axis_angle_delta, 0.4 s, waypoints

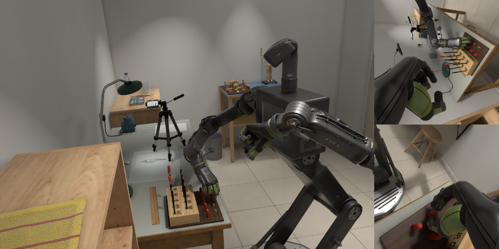R 363 -87 47, -1 -2 -100, -30 95 -1, 24, tips 15 27 124, 24 66 125, 6 67 125, -10 40 66, -21 39 60. L 373 262 401, 65 -18 -74, 28 96 2, 10, tips 18 -29 106, 18 -64 108, 7 -44 74, -10 -40 66, -21 -39 60. Base. Camera 788 1033 837, -27 -90 -34, -94 32 -8

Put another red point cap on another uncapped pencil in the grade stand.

right position: 0.0 0.0 0.0; gripper: 1.4; thumb: 0.0 0.6 0.0; index: 0.0 -0.4 0.0; middle: 0.0 -0.4 0.0; ring: 0.0 0.0 0.0; little: 0.0 0.0 0.0
left position: 0.0 0.0 0.0; gripper: 1.0; thumb: 0.0 0.0 0.0; index: 0.0 0.0 0.0; middle: 0.0 0.1 0.0; ring: 0.0 0.0 0.0; little: 0.0 0.0 0.0
base: 0.0 0.0 0.0
